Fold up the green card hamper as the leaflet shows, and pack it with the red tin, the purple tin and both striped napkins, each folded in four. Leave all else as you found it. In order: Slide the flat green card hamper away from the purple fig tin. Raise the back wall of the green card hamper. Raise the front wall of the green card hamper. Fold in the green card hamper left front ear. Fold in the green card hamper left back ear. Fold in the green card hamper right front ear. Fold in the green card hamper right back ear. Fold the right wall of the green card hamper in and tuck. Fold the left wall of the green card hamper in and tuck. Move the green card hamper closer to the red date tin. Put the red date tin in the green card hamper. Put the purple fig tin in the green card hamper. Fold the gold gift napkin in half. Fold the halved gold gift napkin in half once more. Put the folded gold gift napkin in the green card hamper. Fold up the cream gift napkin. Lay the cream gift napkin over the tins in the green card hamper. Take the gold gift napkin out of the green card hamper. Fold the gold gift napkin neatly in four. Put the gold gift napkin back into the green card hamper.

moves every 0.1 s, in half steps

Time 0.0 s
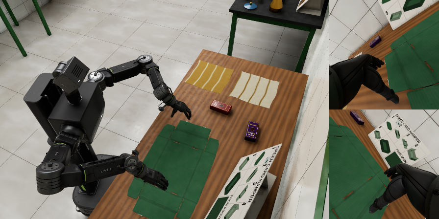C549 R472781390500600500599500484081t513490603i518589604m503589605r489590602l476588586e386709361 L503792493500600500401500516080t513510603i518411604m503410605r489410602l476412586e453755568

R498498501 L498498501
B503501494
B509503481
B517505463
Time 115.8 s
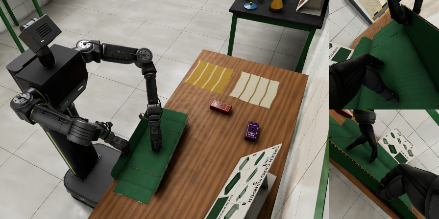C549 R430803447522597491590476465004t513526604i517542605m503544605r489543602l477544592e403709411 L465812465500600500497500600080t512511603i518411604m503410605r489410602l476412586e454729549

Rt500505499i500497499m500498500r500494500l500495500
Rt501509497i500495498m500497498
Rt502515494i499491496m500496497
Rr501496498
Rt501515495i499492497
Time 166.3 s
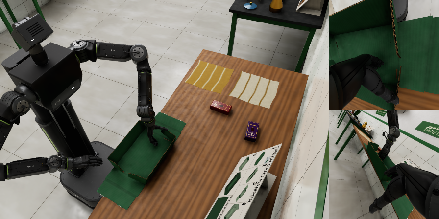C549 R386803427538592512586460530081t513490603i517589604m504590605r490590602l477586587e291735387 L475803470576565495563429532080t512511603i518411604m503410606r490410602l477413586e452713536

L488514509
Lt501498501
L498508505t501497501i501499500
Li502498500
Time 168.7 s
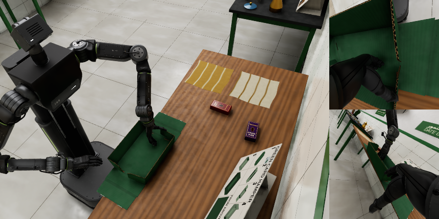C549 R386803427538591513586460530081t513490603i517589604m504590605r490590602l477586587e278755411 L474804470576565495563430533080t513508603i517413604m503410606r490410602l477413586e452714537

Lt501498501
R501500502500500500500 Li507486494
Li507487495
Li506489496
Lt500498500i506491497
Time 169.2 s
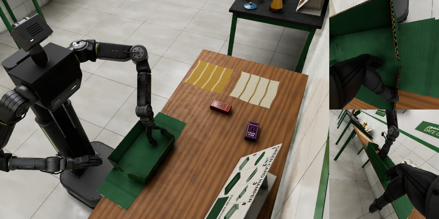C549 R386803427538591513586460530081t513490603i517589604m504590605r490590602l477586587e278758415 L474804470576565495563430533080t514508603i518413604m503410606r490410602l477413586e452714536

Li506492498
Li506494498
Lt500497501i506495499
Li506494498
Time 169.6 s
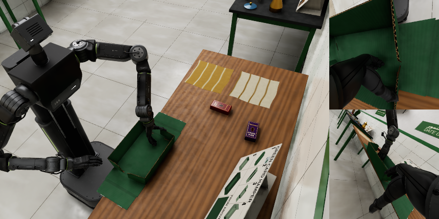C549 R386803427538591513586459530081t513490603i517589604m504590605r490590602l477586587e278758415 L473804470575565495563430533080t513508603i518414605m503410606r490410602l477413586e452714536

hold
Li505493497
Lt500498500
Li505491496
Li505490496
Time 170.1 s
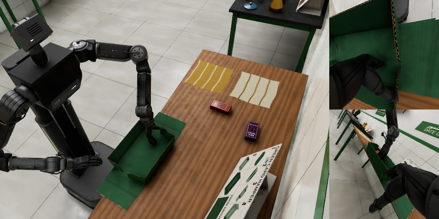C549 R386803427538591513586459530081t513490603i517589604m504590605r490590602l477586587e278758415 L473804470575565495563430533080t513508603i518415606m503410606r490410602l477413586e452714536

Li505489495
hold
Li505488495
Li505487494
Lt501499500
Li505486494
Li505485493
hold
Li505485493
Li505484492
hold
Li506483492
hold
Li506482491
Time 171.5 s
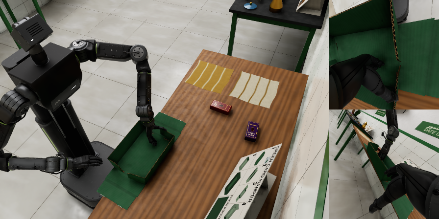C549 R386803428538591513586460530081t513490603i517589604m504590605r490590602l477586587e278758415 L474804470575565495563430533080t513507603i518413605m503410606r490410602l477413586e452714537

hold
hold
Li506482491
Li506482490
Li506481490
hold
hold
Lt500499500i506480489
hold
hold
hold
Li506479489
Li506479488
hold
Li506479488
Li506479488
hold
Li506480488
hold
hold
hold
Li506480489
hold
Li506481489
Li506481489
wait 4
Li506481489
hold
hold
hold
Li506481489
Li506481489
Li506481489
Li506481489
Li506481489
Li506481490
hold
hold
hold
Li505482490
hold
Li505482490
Li505482490
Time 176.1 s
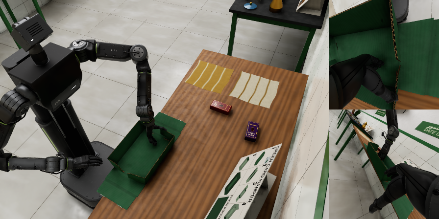C549 R386803428538591513586460530081t513490603i517589604m504590605r490590602l477586587e278758415 L474804471575565495563430533080t513507603i518412605m503410606r490410602l477413586e452713537

hold
hold
Li506482490
hold
hold
hold
hold
Li506482490
Li506482490
Li506482490
Li506482490
Li506482490
Li506481490
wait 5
Li506482490
Li506482490
Li506482490
Li506482490
Li506482490
Li506482490
Li506482490
Li506482490
Li506482490
Li506482490
Li506481490
R500500504 L497512503
R501504513501498497500 L497516503
R503510525502496495500e502510512 L497518503t501500500
R506516538503494492500
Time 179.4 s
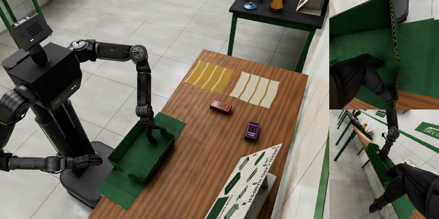C549 R386804429539591513586458531081t513490603i517589604m504590605r490590602l477586587e278759416 L474804470575566495563430533080t513507603i517413605m503410606r490410602l477413586e452714537

R512518549505492490500
R518522557506492487500
R523522560506492487500
R526520556506492487500 Li507479489
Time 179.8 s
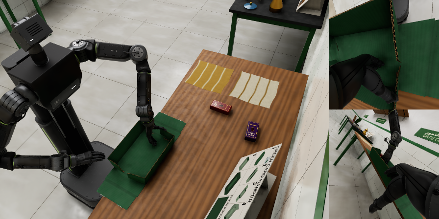C549 R388807437544588518581452533081t513490603i517589604m504590605r490590602l477586587e280762419 L473804470575566494564430533080t513508603i517414605m503410606r490410602l477413586e452714536

R528518551506494487500 Li507479489
R525514544505494490500
R526512533503496492500
R524506517
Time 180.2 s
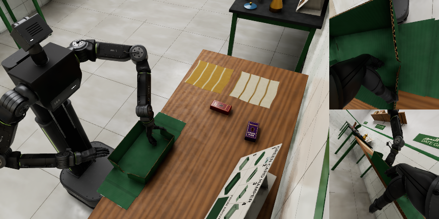C549 R393809445549584521577446534081t513490603i517589604m504590605r490590602l477586587e284766421 L473804470575566494564430533080t513508603i517414605m503410606r490410602l477413586e452714536

R526500501501498497500
R526498490 Li507479488
R527496485 Li507478488
R527496485
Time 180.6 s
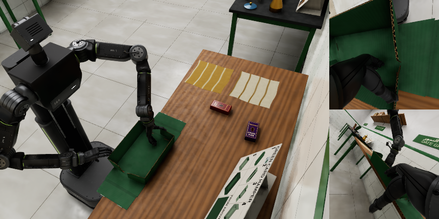C549 R397810444550584522576445535081t513490603i517589604m504590605r490590602l477586587e287768420 L473804470575566494564430533080t513508603i517414605m503410606r490410602l477413586e452714536

R527496485
R525498486l499503499 Li507478488
R519498488 Lt500499500i508478487
R512498493l499503498
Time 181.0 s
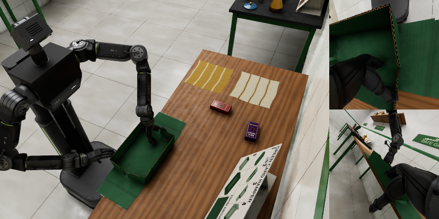C549 R400809442550584522576445535081t513490603i517589604m504590605r490590602l477587586e290769419 L473804470575566494564430533080t513508603i517414605m503410606r490410602l477413586e452714536

Li508477487
Rl499500500
Rl499500500 Li508477487
Li508476487
R502500499 Li508476486
R500502500 Li508476486
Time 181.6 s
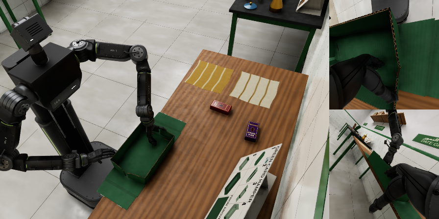C549 R401809442550584522576445535081t513490603i517589604m504590605r490590602l477588586e291769419 L473804470575566494564430533080t513507603i518414605m503410606r490410602l477413586e452714537

R486502503
R471506503l498500500 Li508477487
R451516495501502497500l499499501e457482510 Li508477487
R441528480502504495500l500499501e449484528
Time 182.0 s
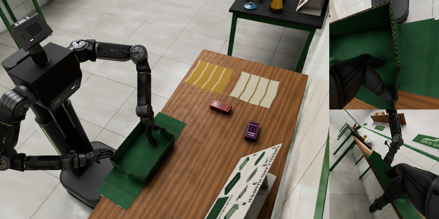C549 R397809442550584522576445534081t513490603i517589604m504590605r490590602l476588586e288767419 L473804470575566494564430533080t513507603i518414605m503410606r490410602l477413586e452714537

R441542458505506490500l501500500
R447550439505506485500
R452556426506508483500
R456558420507510480500
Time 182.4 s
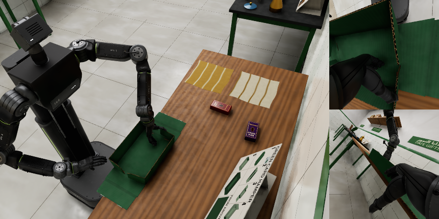C549 R389816434556579523573439531081t513490603i517589604m504590605r490590602l477586587e282768429 L473804470575566494564430533080t513507603i518414605m503410606r490410602l477413586e452714537

R458560418507512480500
R460560417508512482500 Li508477487
R463560416506510483500
R473556414506508483500
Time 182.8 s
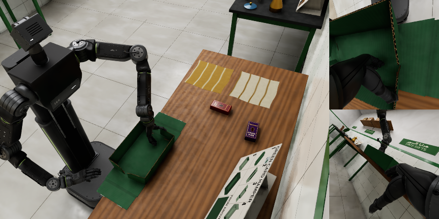C549 R382826421566572523568430524081t513490603i517589604m504590605r490590602l477586587e286773436 L473804470575566494564430533080t513507603i518414605m503410606r490410602l477413586e452714537

R497546413504508483500
R519534416506506487500e578520457
R537522424505504490500e579516448 Li508477487e499516498
R546512435
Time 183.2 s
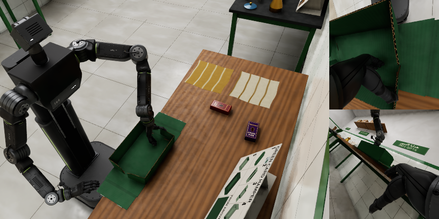C549 R383832407573565523562424519081t513490603i517589604m504590605r490590602l477586587e297776431 L473804470575566494564430533080t513507603i518414605m503410606r490410602l477413586e452714537

R546508446500500496500
R540504459501500497500
R526502473
hold
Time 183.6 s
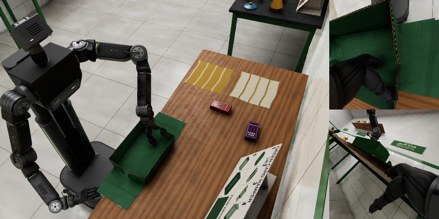C549 R389833400574563523560422518081t513490603i517589604m504590605r490590602l477586587e307777425 L473804470575566494564430533080t513507603i518414605m503410606r490410602l477413586e452715537

hold
Li507477487
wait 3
Rm499500500
R502502499
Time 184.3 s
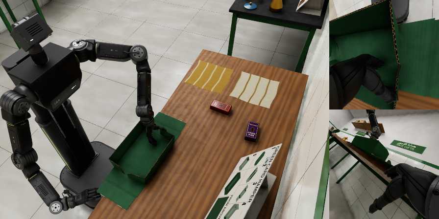C549 R390833399574563523560422518081t513490603i517589604m503590605r490590602l477586587e308777425 L473804470575566494564430533080t513507603i518414605m503410606r490410602l477413586e452715537

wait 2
R503500501 Li507477487
Li507477487
Li507477487
Rm501500500 Li507477487
Li507477487
Li507477487
Li507477487
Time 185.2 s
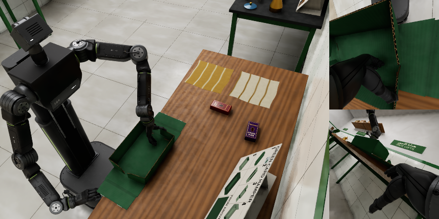C549 R390833399574563523560422518081t513490603i517589604m504590605r490590602l477586587e308777425 L473804470575566494564430533080t513507603i518414605m503410606r490410602l477413586e452715537

Li507477487
Li507477487
Li507477487
Li507477487
Li507477487
Li507477487
Li507476486
Li507476486
Li507476486
Li507476486
Li507476486
Li507476486
Li507476486
Li507476486
Li507476486
Li507476486
Li507476486
Li507476486
Li507476486
Li507476486
Li507476486
Li507476486
Li507476486
Li507476486
R502496499 Li507476486
R502488499 Li507476486
R503476501500498500500 Li507476486
R501464504m499500500 Li507476486
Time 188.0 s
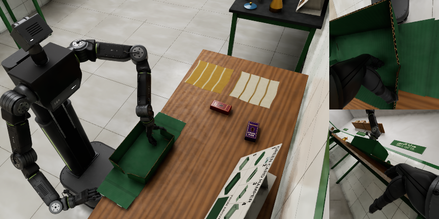C549 R390831399574563523560422519081t513490603i517589604m504590605r490590602l477586587e307777425 L473804470575566494564430533080t513507603i518414605m503410606r490410602l477413586e452715537

R501454504500496500500 Li507476486
R501448504 Li507476486
R503446503500496500500 Li507476486
R506446504499496498500 Li507476486
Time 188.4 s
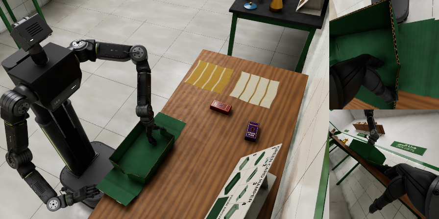C549 R390823399573563524560423520081t513490603i517589604m503589606r490590602l477586587e301776425 L473804470575566494564430533080t513507603i518414605m503410606r490410602l477413586e452715537

R507448506499494498500 Li507476486
R511448511501494497500e478488487
R514450514501492497500
R517452517501492497500m500502499 Li507476486
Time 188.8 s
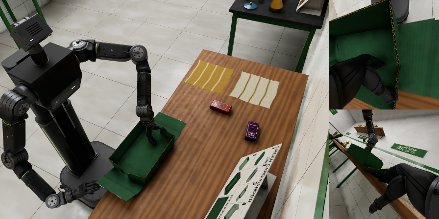C549 R392815401573562527558422522081t513490603i517589604m503589606r490590602l477586587e297774424 L473804470575566494564430533080t513507603i518414605m503410606r490410602l477413586e452715537

R518452519501490497500 Li507476486
R521454520501490497500 Li507476486
R523456521501490497500 Lt501499500i507476486
R526460522501490497500 Li507476486
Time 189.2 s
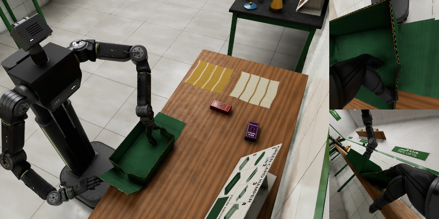C549 R395807404573561531556421525081t513490603i517587605m503590605r490590602l477586587e296773422 L473804470575566494564430533080t513507602i518414605m503410606r490410602l477413586e452715537

R526464522501490497500 Li507476486
R526468522501492497500i501503499 Li507476486
R524472519502492499500i501504499m500499501 Li507476486
R522478517502494499500 Li507476486
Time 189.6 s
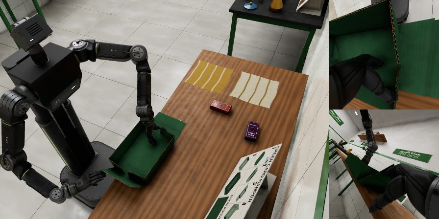C549 R399802407572561535554420527081t513490603i518587605m503590605r490590602l477586587e297772420 L473804470575566494564430533080t513507602i518414605m503410606r490410602l477413586e452715537

R516482513502494499500i500505498 Li507476486
Li507476486
R507494506 Li507476486
R503498503i501505498 Li507476486
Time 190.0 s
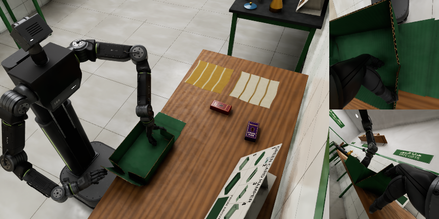C549 R400801408571560537553420527081t513490603i517587605m503590606r490590602l477586587e298772420 L473804470575566494564430533080t513507602i518414605m503410606r490410602l477413586e452715537

Ri501506498 Li507476486
Ri501507497 Li507476486
Li507476486
Li507476486
Li507476486
Li507476486
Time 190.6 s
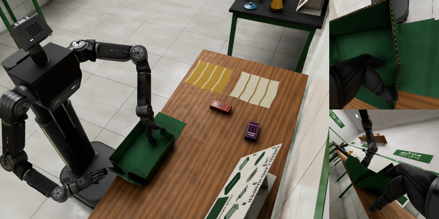C549 R400801408571560537553420527081t513490603i518589604m503590606r490590602l477587587e298772420 L473804470575566494564430533080t513507602i518414605m503410606r490410602l477413586e452715537

Li507476486
Li507476486
Li507476486
Li507476486
Li507476486
Ri501506498 Lt500499501i507476486
Lt500499501i507475486
Lt500499500
Ri500503499
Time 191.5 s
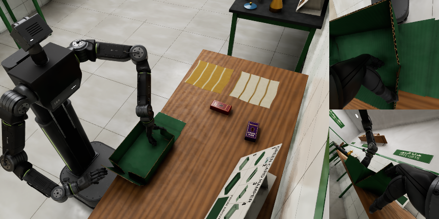C549 R400801408571560537553420527081t513490603i518592603m503590606r490590602l477587586e298772420 L473804470575566494564430533080t513508603i518414605m503410606r490410602l477413586e452715537

hold
Ri500501500 Li507476486
hold
Ri501500500
Ri500499500 Li507477487
hold
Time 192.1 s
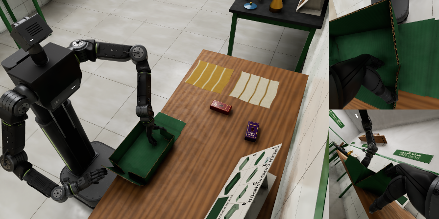C549 R400801408571560537553420527081t513490603i518591603m503590606r490590602l477587586e298772420 L473804470575566494564430533080t513507602i518414605m503410606r490410602l477413586e452715537

hold
Ri501500500
hold
Ri501499500
hold
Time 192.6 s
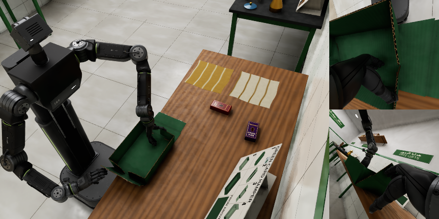C549 R400801408571560537553420527081t513490603i518589604m503590606r490590602l477587586e298772420 L473804470575566494564430533080t513507602i518414605m503410606r490410602l477413586e452715537

Ri500498501 Li506477487
Ri500497501 Li506477487
Ri500495502 Li506477487
Ri501495501 Lt501499501i507477487
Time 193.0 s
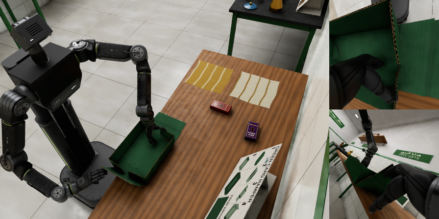C549 R400801408571560537553420527081t513490603i517584605m503590606r490590602l477587586e298772420 L473804470575566494564430533080t513507602i517414605m503410606r490410602l477413586e452715537

Ri501496501 Li507477487
Li507477487
Ri500499501 Lt501499500i507476487
hold
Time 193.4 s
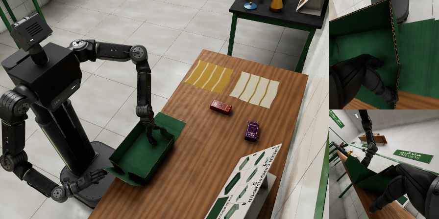C549 R400801408571560537553420527081t513490603i518580607m503589606r490590602l477587586e298772420 L473804470575566494564430533080t514508603i517414605m503410606r490410602l477413586e452715537

hold
Ri500501499
Ri500502499m500501499 Li507477487
Ri500505499 Li507477487
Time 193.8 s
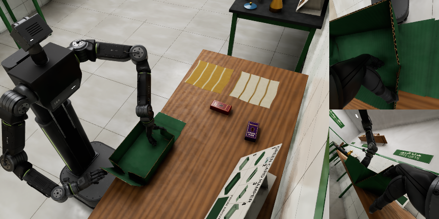C549 R400801408571560537553420527081t513490603i517580606m503589605r490590602l477587586e298772420 L473804470575566494564430533080t514508603i517414605m503410606r490410602l477413586e452715537

Ri500508498 Li507478488
Ri500509498 Li507478488
Ri501508497 Li507478488
Ri501508497
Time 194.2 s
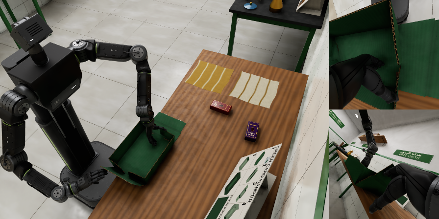C549 R400801408571560537553420527081t513490603i517586605m503590605r490590602l477587586e298772420 L473804470575566494564430533080t514508603i517414605m503410606r490410602l477413586e452715537

Ri501508497 Li507478487
hold
R507494506498498501500i501507497 Li507477487
R513488512 Li507477487
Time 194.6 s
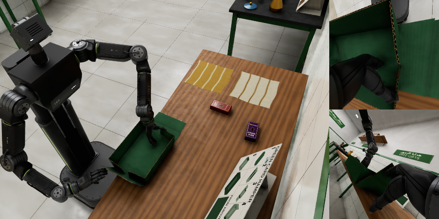C549 R401800409571560537553420528081t513490603i518589604m503590605r490590602l477587586e298772420 L473804470575566494564430533080t514508603i517414605m503410606r490410602l477413586e452715537

R522482517497494503500 Li507477487
R529478521497492503500 Li507477487
R533474524498490505500e516492475 Li507477487
R535474525498490505500e517492472 Li507477487
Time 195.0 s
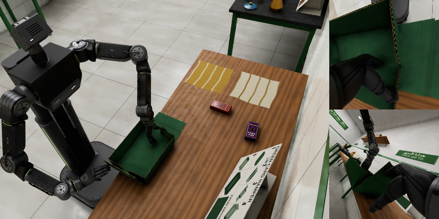C549 R405797412568562539554422531081t513490603i518589604m503590605r490590602l477587586e300772418 L473804470575566494564430533080t514508603i517414605m503410606r490410602l477413586e452715537

R536476527497490508500 Li507477487
R537480529493490509500 Li507476487
R537482531492490512500
R538484532491490514500 Li507476486
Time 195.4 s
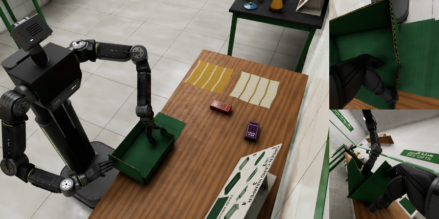C549 R410794416562567541556426537081t513490603i518590604m503590605r490590602l477587586e303770413 L473804470575566494564430533080t514508603i517414605m503410606r490410602l477413586e452715537

R540488532489490517500
R538490532486490518500 Li507476487
R537494531484490521500i500504499
R535498529484490521500 Li507477487
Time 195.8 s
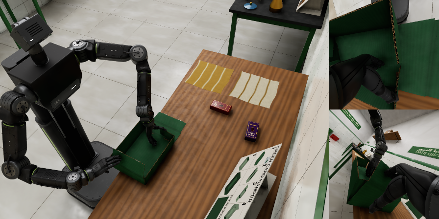C549 R416793421553576539561434545081t513490603i518591603m503590605r490590602l477587586e308768407 L473804470575566495564430533080t514508603i518414605m503410606r490410602l477413586e452715537

R532502526486490518500 Li507477487
R526504524488492518500i500501500 Li507477487
R519504516490494512500 Li507477487
Ri500499501m500500501 Li507477487
